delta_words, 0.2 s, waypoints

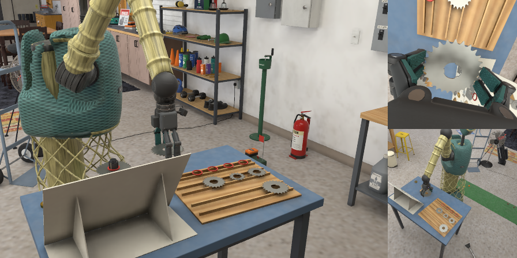R -89 517 1184, 2 100 -1, 37 -1 -93, 109. Base. Camera 716, 0 35 94, 100 -1 0

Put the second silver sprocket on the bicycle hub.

R left 59 up 6 away 19 cw 2 close 10 B500500500
